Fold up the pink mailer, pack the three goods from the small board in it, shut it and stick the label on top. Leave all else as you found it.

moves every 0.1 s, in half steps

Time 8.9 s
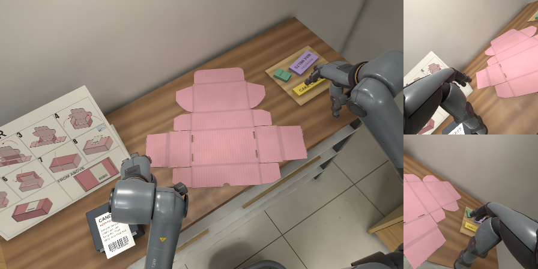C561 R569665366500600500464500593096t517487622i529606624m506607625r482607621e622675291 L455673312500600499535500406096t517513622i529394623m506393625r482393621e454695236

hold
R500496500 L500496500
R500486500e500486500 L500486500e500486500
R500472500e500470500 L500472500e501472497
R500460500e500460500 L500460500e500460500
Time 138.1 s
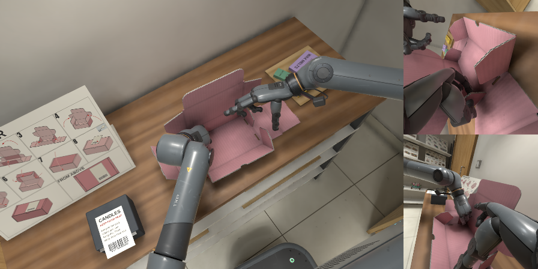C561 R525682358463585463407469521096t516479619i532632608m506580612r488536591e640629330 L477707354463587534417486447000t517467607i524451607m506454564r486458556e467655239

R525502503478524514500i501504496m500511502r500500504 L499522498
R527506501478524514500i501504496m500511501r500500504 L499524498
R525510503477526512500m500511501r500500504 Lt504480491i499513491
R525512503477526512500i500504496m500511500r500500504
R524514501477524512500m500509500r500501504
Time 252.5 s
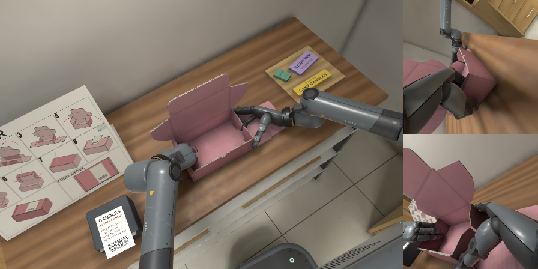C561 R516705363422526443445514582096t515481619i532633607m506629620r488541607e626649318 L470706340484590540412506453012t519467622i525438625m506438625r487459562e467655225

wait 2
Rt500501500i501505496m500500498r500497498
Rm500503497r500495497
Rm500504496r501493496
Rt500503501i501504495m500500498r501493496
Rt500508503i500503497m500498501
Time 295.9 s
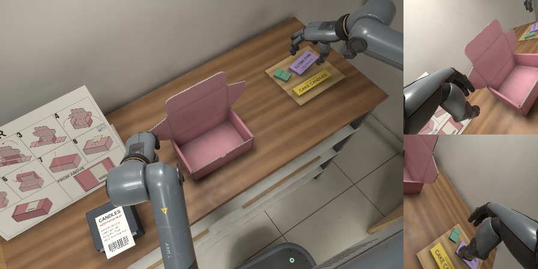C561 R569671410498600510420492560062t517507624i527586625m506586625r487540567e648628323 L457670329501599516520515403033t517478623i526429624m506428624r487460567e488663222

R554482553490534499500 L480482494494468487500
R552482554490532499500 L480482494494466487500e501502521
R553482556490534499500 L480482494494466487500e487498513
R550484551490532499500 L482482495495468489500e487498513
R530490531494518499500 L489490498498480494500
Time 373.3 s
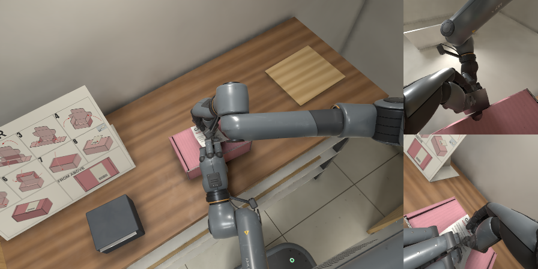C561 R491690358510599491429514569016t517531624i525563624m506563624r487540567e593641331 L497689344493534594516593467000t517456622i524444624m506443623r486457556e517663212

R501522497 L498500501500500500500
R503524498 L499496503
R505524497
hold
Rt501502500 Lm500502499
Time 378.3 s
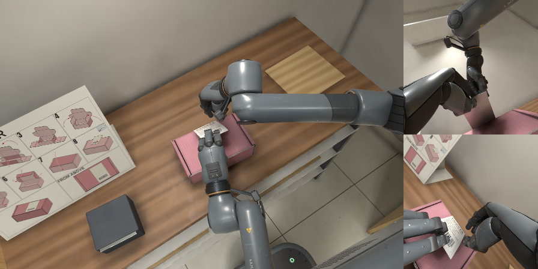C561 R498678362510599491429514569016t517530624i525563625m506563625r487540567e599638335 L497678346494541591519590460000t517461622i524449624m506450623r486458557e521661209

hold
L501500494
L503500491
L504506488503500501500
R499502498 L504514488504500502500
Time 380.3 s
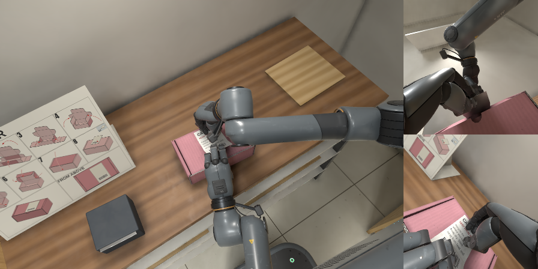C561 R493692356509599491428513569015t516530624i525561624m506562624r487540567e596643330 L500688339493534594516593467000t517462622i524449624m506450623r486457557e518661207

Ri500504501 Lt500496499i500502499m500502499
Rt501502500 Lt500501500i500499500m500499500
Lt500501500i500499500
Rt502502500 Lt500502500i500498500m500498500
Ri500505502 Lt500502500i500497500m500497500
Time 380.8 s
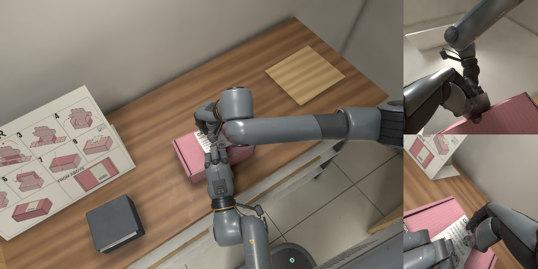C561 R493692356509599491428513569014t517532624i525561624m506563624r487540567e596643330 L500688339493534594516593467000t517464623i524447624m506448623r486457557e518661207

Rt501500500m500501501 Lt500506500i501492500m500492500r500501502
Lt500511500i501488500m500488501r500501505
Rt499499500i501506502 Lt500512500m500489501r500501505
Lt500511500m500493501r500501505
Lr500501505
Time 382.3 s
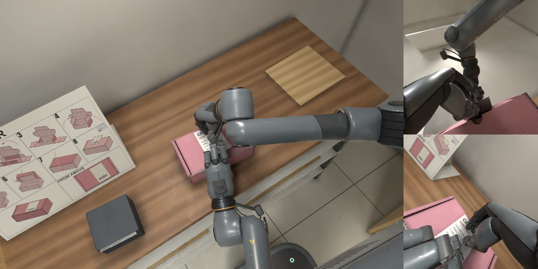C561 R493692356509599491428513569015t517531624i525562624m506563624r487540567e596643330 L500688339492534594516593467025t517476624i525434624m506435624r487460567e518661206

L504500488
L506500484
Ri501509503m500502501 L509498480t501496499
Rm500503501 L510496472t502496499
L510496465
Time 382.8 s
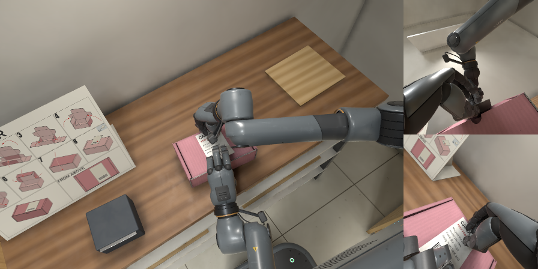C561 R492692355509599491428513568013t517531624i525560624m506561624r487540567e596643330 L502688334492534594516593467027t515478624i525434624m506435624r487460567e519660203

Ri501512503 L505490456t503495498
Ri501514503m500504502 L493484449t503494498
Rm500502501 L471472447
Ri500501500m500499500 L445464452t501497499e465478449
Ri499493498m500498499 L427456461e452482455
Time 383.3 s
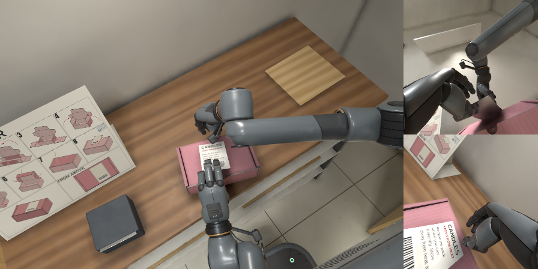C561 R493692355510599490428514569021t517529624i526570626m506564626r487540567e596643330 L494681321493534594516593467021t518472622i525434624m506435624r487460567e516655191

Ri499492498 L417452468t500499500
L412450471501500502500
Ri500497500 L412450474t499501501
Rt500503500 L412450474t499502501
Ri500499500 L419454474
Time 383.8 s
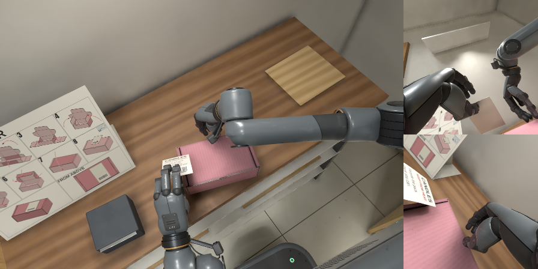C561 R493692355510599490428514568017t517529624i525563625m506563625r487540567e596643330 L470667313493534594515593467022t518473623i525434624m506435624r487460567e503650181

Rt500503499 L451472484t499502500
Rt500503499 L486492497
L499500503
Rt501504499
Lt500501501
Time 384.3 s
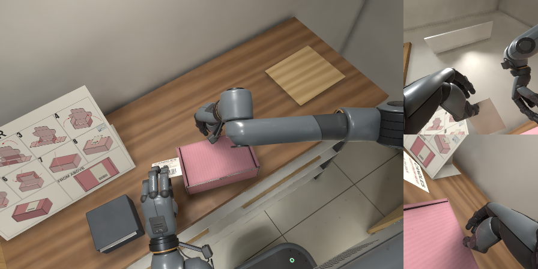C561 R493693355510599490428514568017t517530624i525563625m506563625r487540567e596643330 L466665312492534594516593467024t517475623i525434624m506435624r487460567e500648180

hold
Rt500504499 L498502501
hold
hold
Rt500505499 L499502503
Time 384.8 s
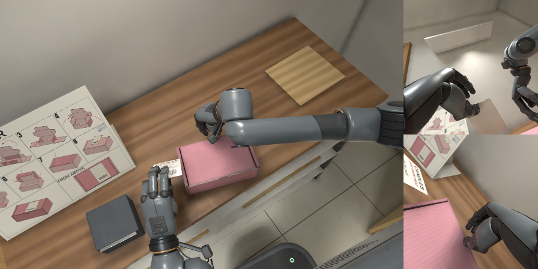C561 R493693355510599490428514568017t517530623i525563625m506563625r487540567e596643330 L466665312492534594516593468025t517476624i525434624m506435624r487460567e500648180

hold
hold
hold
hold
R499486503t501502500i500503500m500503500
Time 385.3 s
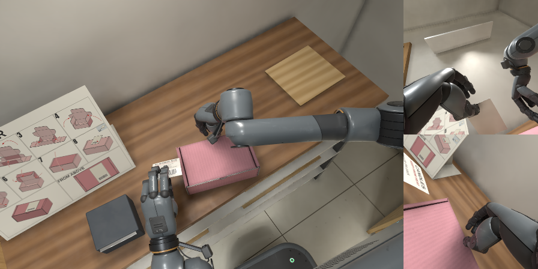C561 R493692355510599490429514569015t517531623i525563625m506563625r487540567e596643330 L466665312492534594516593468025t517476624i525434624m506435624r487460567e500648180

R500470500t501495500i501509500m500509500 Lt500500499
R505464485506488501500t500485500i501514500m500514500e513488513 L498500501
R509470470507476500500t500480500i502517500m500517500
R514482462510470501500t499481500i501515500m500515500
R513496458510468501500t500488500
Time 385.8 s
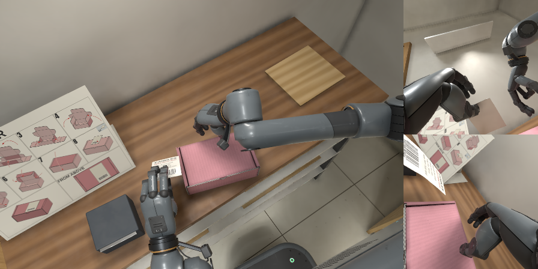C561 R495685349510599499417509555056t517511624i527584625m506584625r487540567e600641332 L466665312492534594516593467025t517476623i525434624m506435624r487460567e500648180

R513502458510466501500
R513502458512466500500 Lt500499500
R513502458512466500500
R515502457510466501500 Lt500499501
R515502457510466501500
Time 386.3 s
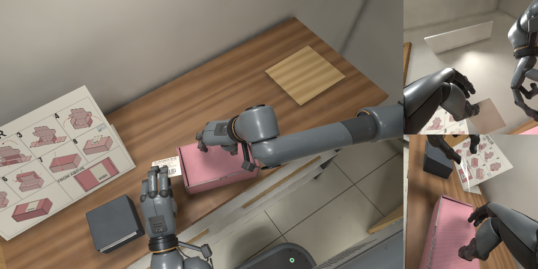C561 R499686338508599513404504526062t517507623i527586625m506586625r487540567e608640332 L466665312492534594516593467024t517475624i525434624m506435624r487460567e500648180

R514502460509466499500
R514502460509466499500
R514502460510466501500
R515502457510466501500
R515502457510466501500 Lt500501500
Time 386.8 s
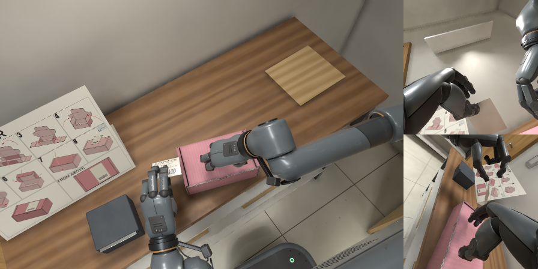C561 R503686327501597524400503494062t517507623i527586625m506586625r487540567e614638334 L466665312492534594516593467024t517475624i525434624m506435624r487460567e500648180

R515502457512466500500e514482510
R513504458510468501500
R514510462510468501500
R514518462509468499500
R511536476506478498500 Lt500500499
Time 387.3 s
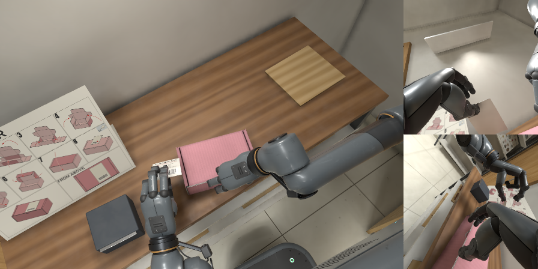C561 R507689316492594533407505465062t517507623i527586625m506586625r487540567e618635335 L466665312492534594516593467025t517476624i525434624m506435624r487460567e500648180

R503554491503488501500
R499558503
R499552510
R496532517
R494512520
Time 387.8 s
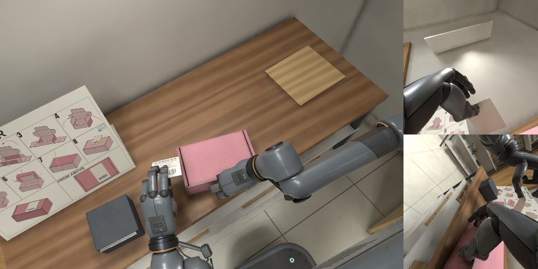C561 R506702318491594533408505462062t517507623i527586625m506586625r487540567e618638332 L466665312492534594516593467025t517476623i525434624m506435624r487460567e500648180

R496502527500494500500
R498500530500490500500
R498498530500488500500
R498500530500488500500 Lt500500501
R498500530500488500500
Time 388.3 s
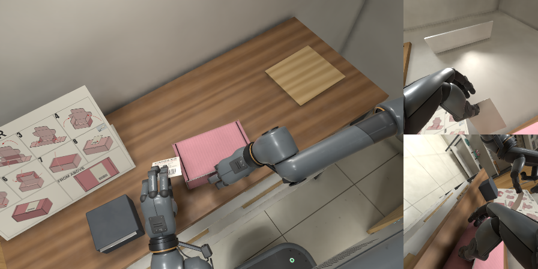C561 R505702326488594532412505453062t517507623i527586625m506586625r487540567e616632337 L466665312492534594516593467025t517476624i525434624m506435624r487460567e500648180

R497500525500488500500
R497500525500490500500 Lt500499500
R496500527500490500500
R495498525500490500500t499500500
R496498524500492500500
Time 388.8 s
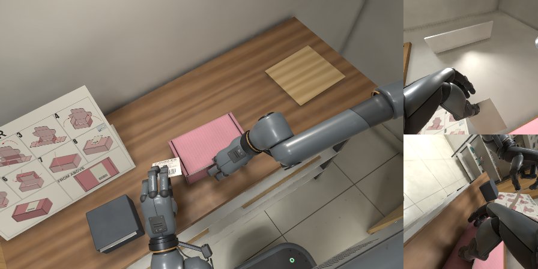C561 R504702333485594531417505445062t517507623i527586625m506586625r487540567e614625343 L466665312492534594516593467024t517475624i525434624m506435624r487460567e500648180

R498500516
hold
hold
R503490491t500503500i500499500m500497500
R506478484t500509500i499493500m500492500
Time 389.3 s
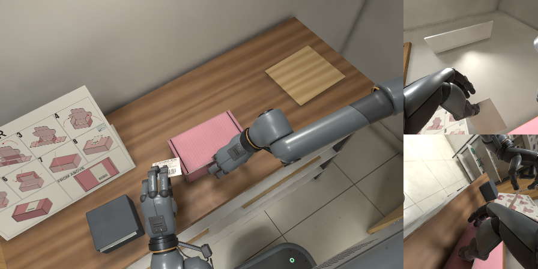C561 R504700333484594531418505444060t517509623i527585625m506585625r487540567e613623343 L466665312492534594516593467024t517475624i525434624m506435624r487460567e500648180

R505460490t500512500i499489500m500488500
R501444502t500512500i499489500m500488500
R494438516496504498500t500510500i499488500m500487500 Lt500500499
R487442532491512497500t500509500i499487500m500488500
R482456550486520497500t500509500i499493500m500494500 Lt500501500
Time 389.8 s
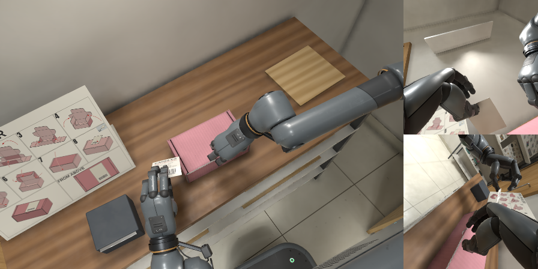C561 R503686337487595527414503449024t517525624i525566625m506565625r487540567e614615347 L466665312492534594516593467024t517475623i525434624m506435624r487460567e500648180

R479470564482526498500t500499500
R478476569479528497500t501510497i499492498m500493497r500500498e475470514
R478478569480528494500t500501500i500498500m500498500r500500499e472476511
R478478569480528494500t500503499i500497499m500498499e469484508
R477478567481528496500t501510497i500495498m500496498r500500498e473486506
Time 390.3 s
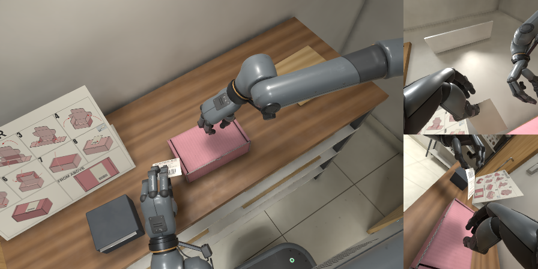C561 R497680355497599511404500473014t517531623i525561624m506561624r487540566e608609350 L466665312492534594516593467025t517476624i525434624m506435624r487460567e500648180

R476476570482528498500t500499500i500501500m500501500r500500501
R479480564482526498500t500504500i500498500m500498500r500500499 Lt500499500
R489486538489516498500t501509498i500496499m500496499r500500497
R497496514t500497501i500503500m500503501r500500501
Ri500505501
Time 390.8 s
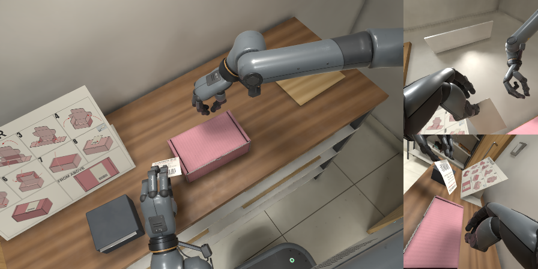C561 R494676366500600500401500488007t518536622i525559623m506560623r487540565e602607350 L466665312492534594516593467024t517475624i525434624m506435624r487460567e500648180

Rm500505502
R501500497
Rt500499501
Le482494495
Le460486490
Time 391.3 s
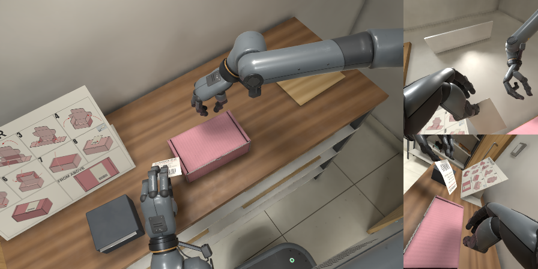C561 R494676366500600500401500488016t517530624i525563624m506563625r487540567e602607350 L466665312492534594516593467024t517475624i525434624m506435624r487460567e498648179

L502500499e450480489
L503498501500502500500e445476493
Le442474495
L503500501e438472497
L503500501e436470501
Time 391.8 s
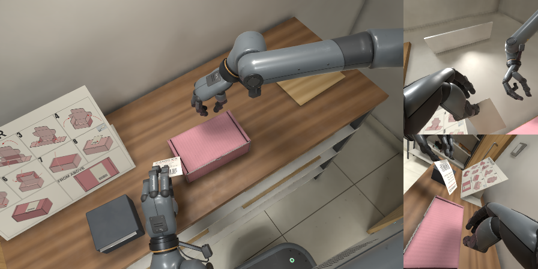C561 R494676366500600500401500488016t517531624i525563624m506563625r487540567e602607350 L466665312492534594515593468024t517475624i525434624m506435624r487460567e483641177

L503498501e431466507
R497498499498498501500t500496500i500504500m500504500 L508500509499498498500t500501500e451482513
R488498496497496502500t500490500i501510500m500510500 L526502529501492497500e503524519
R481500493497494502500t500485500i501514500m500515500 L542502547500488500500
R481500493497492502500t500483500i502517500m500517500 L548502552500486500500
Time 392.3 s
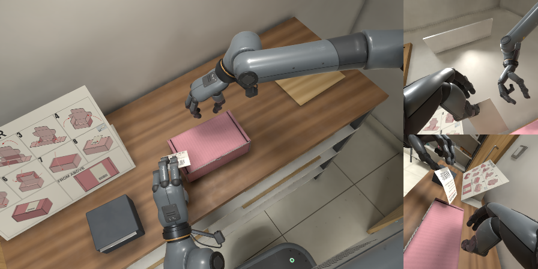C561 R491676365499600498401499484039t517519624i526575625m506575625r487540567e600608350 L472666319486534593518593469025t517476624i525434624m506435624r487460567e478643181

R480498494498492504500t500485500i501514500m500514500 L547502551500486500500
R478498493498494504500 L545502552500486500500
R477500491497494502500 L545502552499486498500t500499500
R478500493497492502500 L544502550499486498500
R480498494497492502500 L544502550502486499500
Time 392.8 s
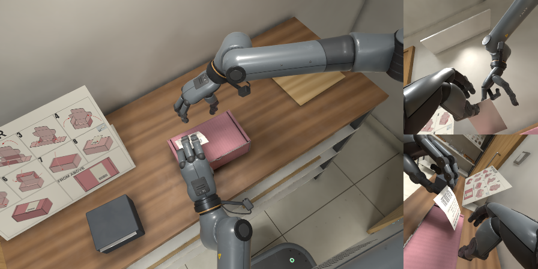C561 R485676362496600495403495477062t517507624i527586625m506586625r487540567e594610349 L484666334474534590523593472025t517476624i525434624m506435624r487460567e500657194

R480498494497494502500 L543506548502488499500e545524552
R478500493498492504500 L538510544499492498500e519518547
R478500493498492504500 L531514537499494498500e494514542
R478500493497494502500 L525518531e481512536
R477498491497494502500 L521520525e473508532
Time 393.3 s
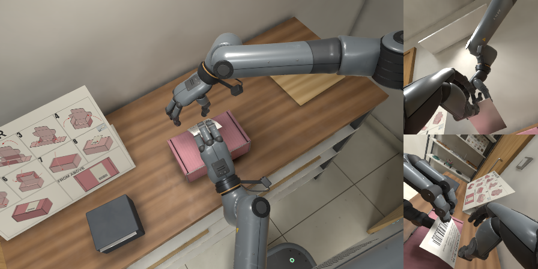C561 R479676360494599492405492471063t517507624i527586625m506586625r487540567e587612347 L493670345468534589526593474024t517475624i525434624m506435624r487460567e503662206

R481498493497494502500 L516516518e474506526
L508508509e487502513
Le498500504
hold
hold
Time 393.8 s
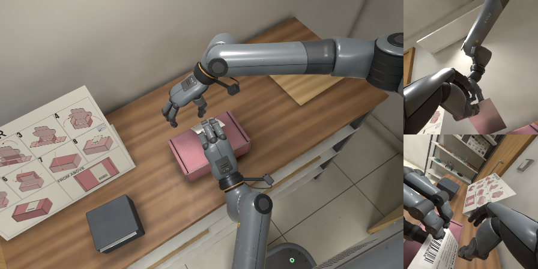C561 R477675360494599490405491469063t517507624i527586625m506586625r487540567e584612346 L495672347468534589525593474024t517475624i525434624m506435624r487460567e500663210

hold
hold
L499498498
hold
Lt500501500
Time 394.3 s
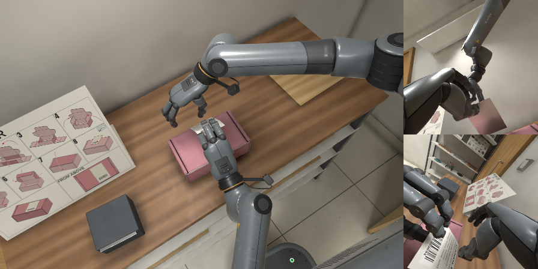C561 R477676360494599490405491469063t517507624i527586625m506586625r487540567e584612346 L495672346468534589526593474024t517475624i525434624m506435624r487460567e500663209

hold
hold
hold
hold
L500500500
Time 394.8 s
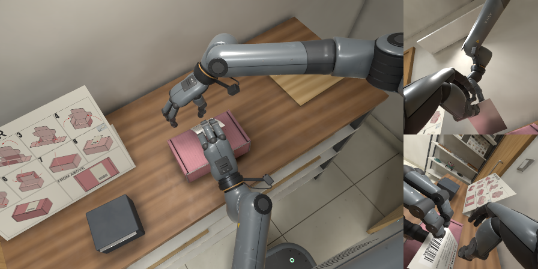C561 R477676360494599490405491469063t517507624i527586625m506586625r487540567e584612346 L495672346468534589526593474025t517476624i525434624m506435624r487460567e500663209

L499506498t501499500
L496512498
L497514499
R499502498 L499514498
R501516494 L501516494
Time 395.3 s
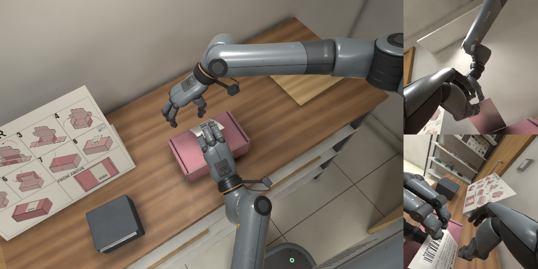C561 R477676359494599490405491469063t517507624i527586625m506586625r487540567e584612346 L494675346468534589525593474025t517476624i525434624m506435624r487460567e499663210

R502530489 L505520490t499500500
R504536488 L507524488
R504538488 L507528488
R502536489e500510496 L507528488
R502534489 L506528491
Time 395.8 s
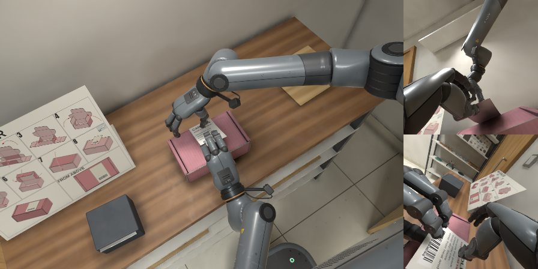C561 R478686356494599490405491469063t517507624i527586625m506586625r487540567e584616345 L496682343468534589525593474025t517476624i525434624m506435624r487460567e498663209

R503528493 L505528492
R502524496 L503526493
R501518497 L502520496
R501516497 L502512496
R502518499 L502508499
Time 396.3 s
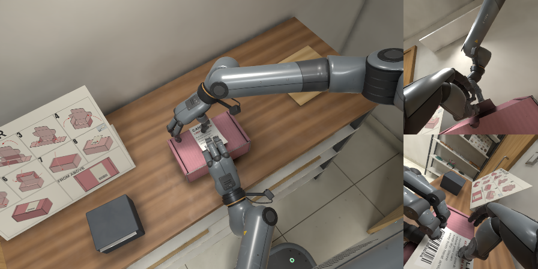C561 R478691355494599491405491469063t517506624i527586625m506586625r487540567e584619344 L497687341468534589525593474025t517476624i525434624m506435624r487460567e497663210

R503522498t500501500
hold
Rt500501500
R502518499 Lt501499500
hold
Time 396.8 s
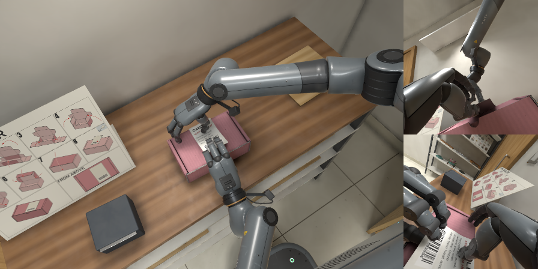C561 R478691355495599491405492469063t516506623i527586625m506586625r487540567e583619343 L497687341468533589525593474025t516476624i525434624m506435624r487460567e497663210

L498500501
hold
Rt501502500
hold
R502510499
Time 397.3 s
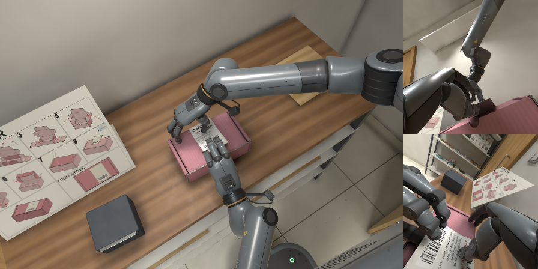C561 R478691355495600491405493469063t517507623i527586625m506586625r487540567e583619343 L497687341468534589525593474025t517476624i525434624m506435624r487460567e497663210

R502502499
R502492499
R502484499499500503500 L500500500
R502484499 L502500496
R502490496t500499500 L502500492
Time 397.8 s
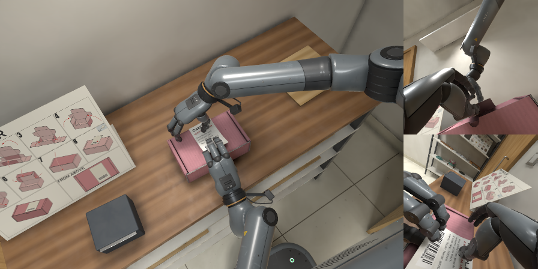C561 R478689355494599491405491469061t517508623i527586625m506586625r487540567e585618344 L497687341468534589525593474024t517475624i525434624m506435624r487460567e497663210

R501496494 L503500491t499500499
L503500491
R501500497
hold
hold
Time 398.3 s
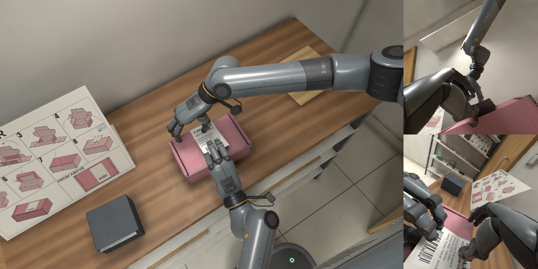C561 R479689354494599491405491469062t517508623i527586625m506586625r487540567e585618345 L497687339468534589525593474025t516476623i525434624m506435624r487460567e497663209

hold
R525494505503500493500
R550488511504500488500e534472519 Lt500500501
R560486511505500485500
R561488513505500482500
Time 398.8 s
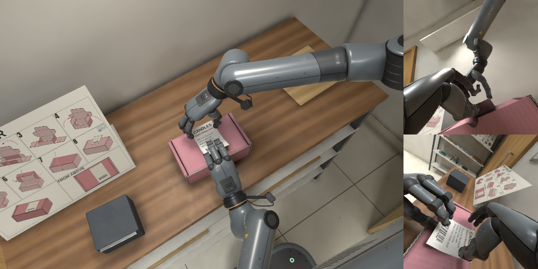C561 R489686356503600494405501469062t517507623i527586625m506586625r487540567e592613348 L498687339468534589525593474025t516476624i525434624m506435624r487460567e497663209

R562492515504500483500 Lt501500500
R565492520503500486500
R573500529503500491500
R579508537
R567518533499500498500e547494498
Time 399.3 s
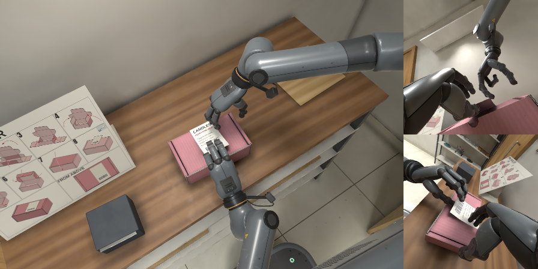C561 R509687364511599497405510469062t517507623i527586625m506586625r487540567e605610350 L497687339468534589525593474025t517476624i525434624m506435624r487460567e497663209

R550524525
R526526514
R507524503 L497498499
R500514500 L496488505e494500502
L495478510
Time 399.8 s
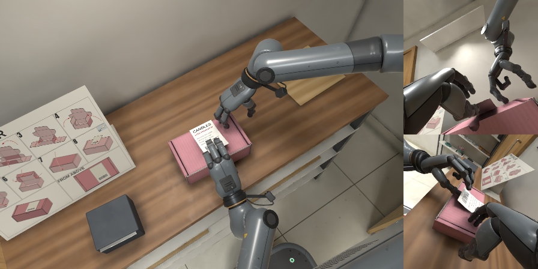C561 R514691367511599497405509469062t517507623i527586625m506585624r487540567e608611349 L497686340468534589525593474025t517476624i525434624m506435624r487460567e497663209

L494474516500502500500
Rm500502501 L494474516
L493476514500502500500
L492476513
Rm500503501 L493476512
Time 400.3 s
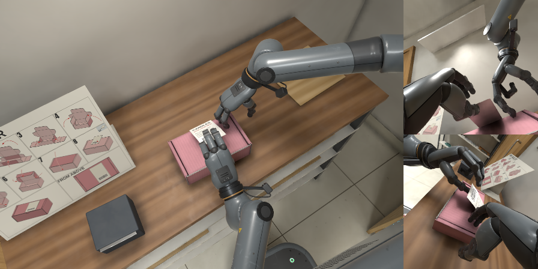C561 R514691367511599497405509469062t517507623i527586625m506585624r487540567e608611349 L495679344469534589525593473025t517476624i525434624m506435624r487460567e497663209

L494478513
L494478513
L495478510t499500500
Rm500503501 L495478508
L496478505
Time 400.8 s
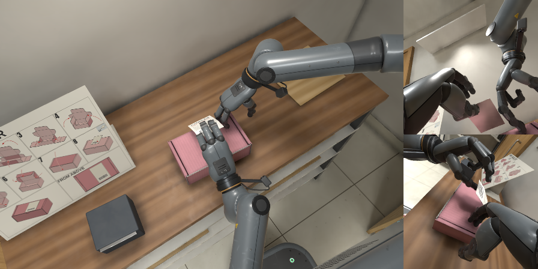C561 R514691367511599497405509469062t517507623i527586625m506585624r487540567e609611349 L494672347469534589525593473025t516476624i525434624m506435624r487460567e499663210

Rm500504501 L499486498
L503496491
L507504486
L509506485t501500500
L506504491
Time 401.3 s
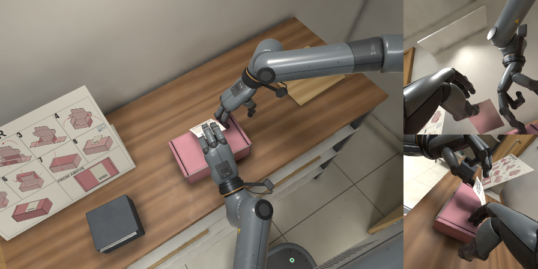C561 R514691367511599497405509469062t517507623i527586625m506586624r487540567e609611349 L496672343469534589525593473025t517476624i525434624m506435624r487460567e500662207

hold
hold
hold
Rm500505502
hold
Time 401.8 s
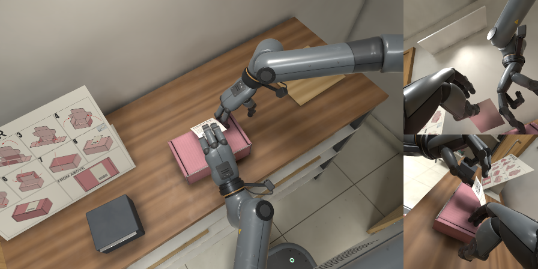C561 R514691367511599497405509469062t517507623i527586625m506586625r487540567e609611349 L496672343469534589525593473025t517476624i525434624m506435624r487460567e500662207

L497502502
hold
hold
Rm500505501
hold
